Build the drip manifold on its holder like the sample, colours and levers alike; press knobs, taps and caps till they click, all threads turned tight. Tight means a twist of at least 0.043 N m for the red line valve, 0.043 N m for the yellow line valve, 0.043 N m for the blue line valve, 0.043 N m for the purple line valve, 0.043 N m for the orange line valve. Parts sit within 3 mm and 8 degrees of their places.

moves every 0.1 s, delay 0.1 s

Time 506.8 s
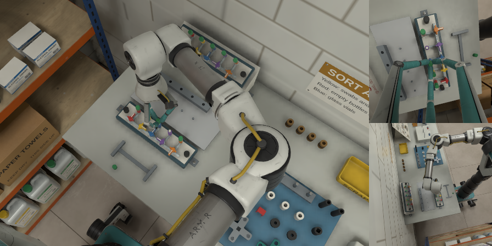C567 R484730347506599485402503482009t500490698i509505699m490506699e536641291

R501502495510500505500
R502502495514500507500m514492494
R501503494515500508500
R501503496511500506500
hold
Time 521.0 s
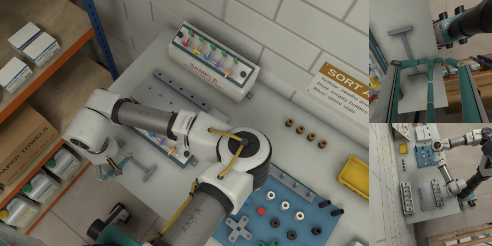C567 R451747315502600498402502482016t500485699i512507700m487507699e531651294

Rt500502500i496498499m503498499
Rt500506498i491495496m508495497
Rt500510496i487492494m513493495
Rt500510496i487492495m513493495
hold
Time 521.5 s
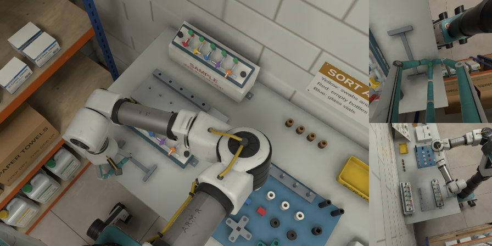C567 R451747315502600498402502482009t500489698i508505698m490506699e531651294

hold
R503487502500500499500i488494495
R509476506499501499500
R523470515498503498500
R536472524496506498500
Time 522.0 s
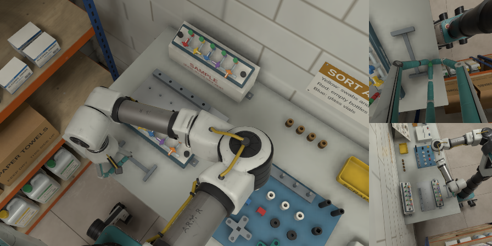C567 R453742316503600498402503482008t500489698i508505699m490506699e533647293

R546476531494508497500
R550477534494508497500
R551478534494508497500
R551478534494508496500
R552478534494508496500
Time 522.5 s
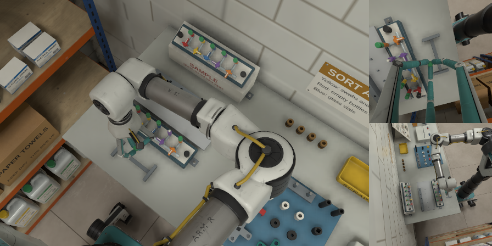C567 R472733329506599489400505492008t500489698i508505699m490506699e540641288

R550479533494508496500e502485499
R542488528495507496500
R532497521497505497500
R519502513498503498500
hold
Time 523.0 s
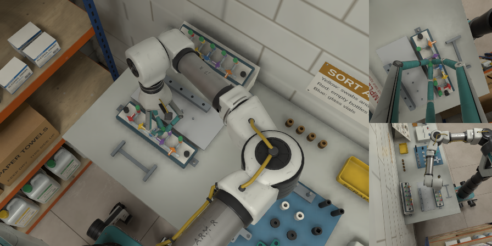C567 R491728341509598481400510502008t500489698i508505699m490506699e540638288

hold
R499499500501500499500
hold
hold
Rt500507498m513492495
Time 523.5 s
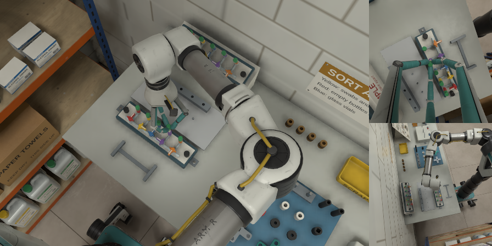C567 R492728341510598481401510502008t500489698i508505699m490506699e540638288

hold
hold
R498504498501500501500e503500496
R499508497503500502500
R499509497
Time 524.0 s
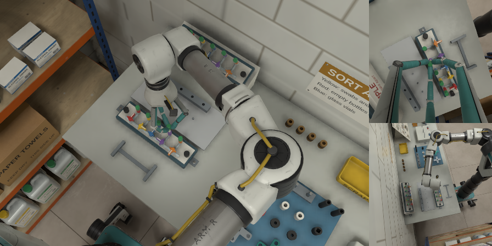C567 R492729341509598482401510502008t500489698i508505699m490505699e541638287

R499507497
R499503498501500501500
R499501498
R500500498
R500500497
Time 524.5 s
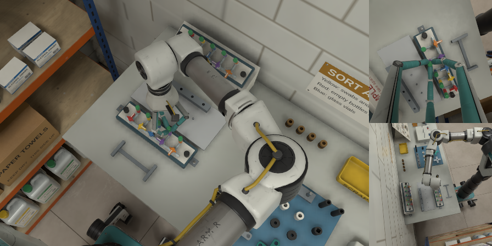C567 R492731340507598484400508503008t500489698i508505699m490505699e542639285

R500500497505500503500
R500500496510500505500
R501501496514500507500
R501502495515500508500
R500501497511500506500
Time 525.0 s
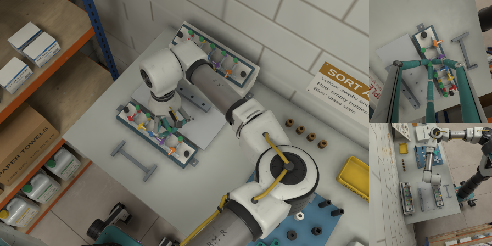C567 R493732340500600497400501503008t500489698i508505699m490505699e549640277

hold
hold
hold
hold
hold
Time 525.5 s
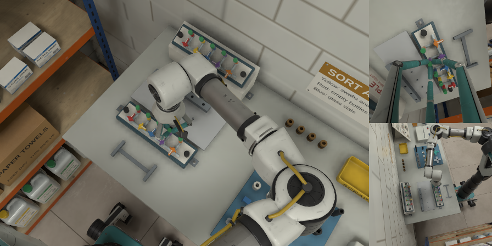C567 R492732340497600502400497503008t500489698i508505699m490505699e552640274

Rt499508497i489495496m514493494
hold
hold
Rt500504499i494497498m507496498
Rt500500501i499500500m500499500
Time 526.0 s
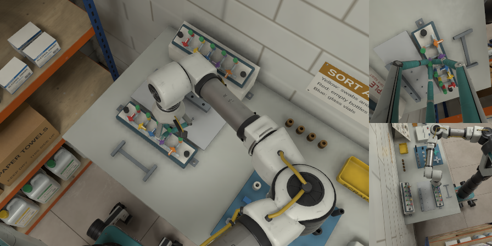C567 R492732340497600502400497503009t500489698i508505699m490505699e552640274

Rt500499500i501500500m499500500
Rt500498500i501501500m499501500
Rt500498499i502501499m499501499
Rt500497500i502501500m498501500
Rt500493500i508504500m494504500
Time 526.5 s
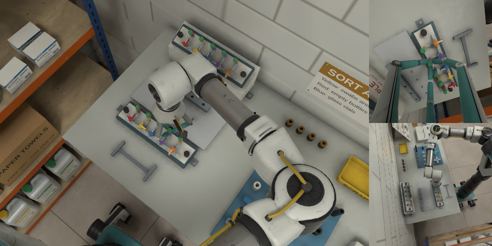C567 R492732340497600502400497503015t500485698i511506699m487507699e552640274

Rt500494501i507504501
Rm495503501
Rt500498501i502502501
Ri501501500
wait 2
R499492500t500505500i496497500m505497500
R499485500
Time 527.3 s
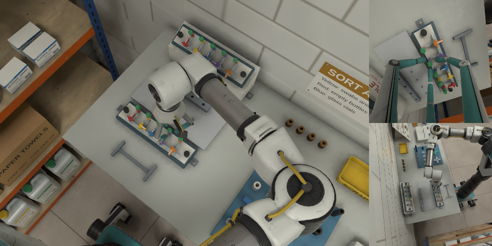C567 R492732340497600502400497503028t500480700i517510699m482510700e552640274

R499484500499500498500t500505500i496497500m505497500
R499489500498500497500t500505500i495498500m505497500
R499494500t500505500i496498500m505497500
Rt500505500i496498500m505497500
Rt500505500i496497500m505497500
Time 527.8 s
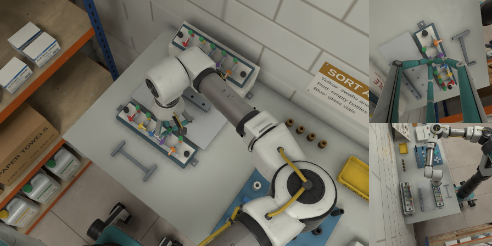C567 R493728340500600500400500503010t500488700i510506699m491505700e551638275

Rt500505500i496497500m505497500
Rt500505500i496498500m505497500
Rt500505500i495498500m504498500
Rt500505500i495498500
Rt500506498i494496498m508496497
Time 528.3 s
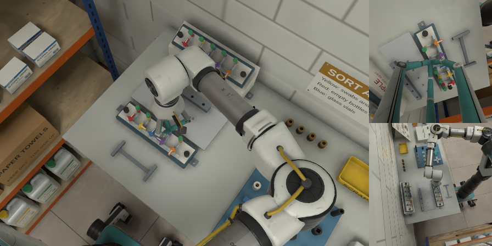C567 R493728340500600500400500503000t500495700i505503700m496503701e551638275

Rt500506497i493496497m509495496
Rt500506498m508495497
Rt500506498i493496497m508495497
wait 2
R498502500
R497504500499500499500
R497507500
R497508500
R498510500m507496497
R499512499t500509497i489494496m512494496
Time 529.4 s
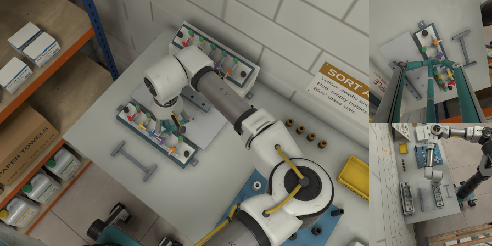C567 R493729340501600500400501503000t500494700i505502699m496502700e550638276

R499514499m512493495
R499516499t500511496i488494496m514493495
Rt500512495i486493495m515492494
Rt500514495i485493494m516491494
Rt500515495i484492494m517491494
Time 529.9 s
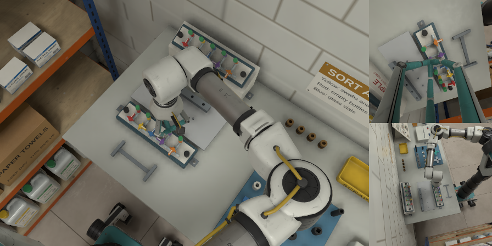C567 R492729340501600500400501503000t500493700i505501699m496501699e550639276

Rt500516494i483492493m519490493
Rt500517494i481491493m520489492
Rt500518493i480490492m521488491
R499509499t500516494i483492493m518490492
R499498499t500505497i493498497m507496497
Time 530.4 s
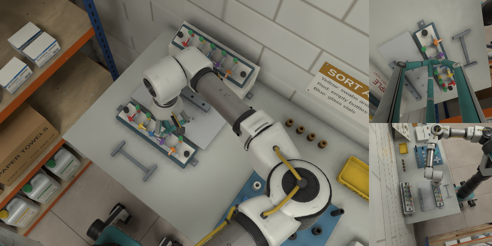C567 R492729340501600500400501503000t500494700i505501698m497502699e550639276

R503484505t500494499i505505500m494504500
R509469515500500500500t500490500i509507501m489506501
R515457527
R519454536i506503501
R518462534
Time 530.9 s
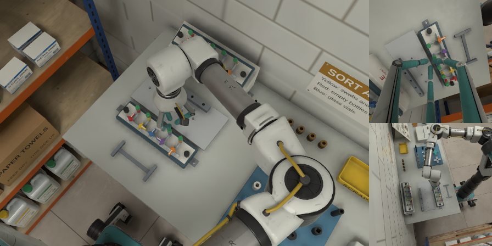C567 R497718348501600500400501503019t500484699i513508699m486508699e549634277

R511476522
R505488510
hold
hold
hold
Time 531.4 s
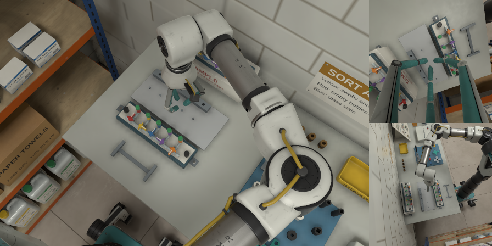C567 R500712353500600500400500503020t500484699i514508699m486508700e548631279

hold
hold
hold
hold
hold
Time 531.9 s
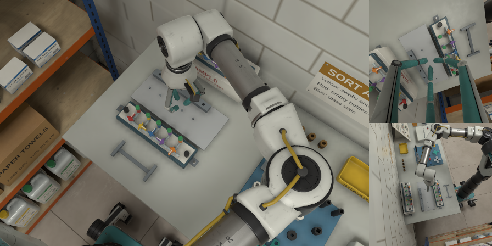C567 R500712354501600500400501503020t500484699i514508699m486508700e548631279

hold
hold
hold
hold
hold
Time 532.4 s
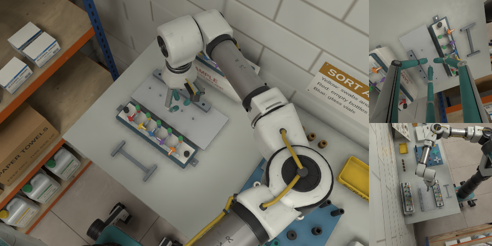C567 R500712354501600500400501503020t500484699i514508699m486508700e548631279

done
